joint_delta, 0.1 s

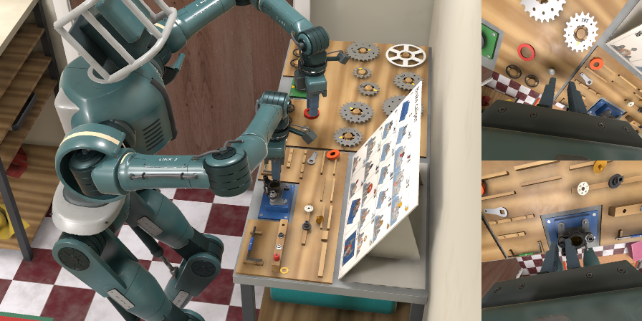R joints 103 11 -102 97 -78 79 -100, 402 22 80, 0 0 -100, 6 -100 0, 15. L joints 109 50 -107 101 -78 85 68, 466 242 112, -1 -1 -100, 33 -94 0, 24. Torso joints 362. Base. Camera 630 -1411 1428, -16 73 -67, 98 17 -5

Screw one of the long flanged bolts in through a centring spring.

R500500500500500500501485
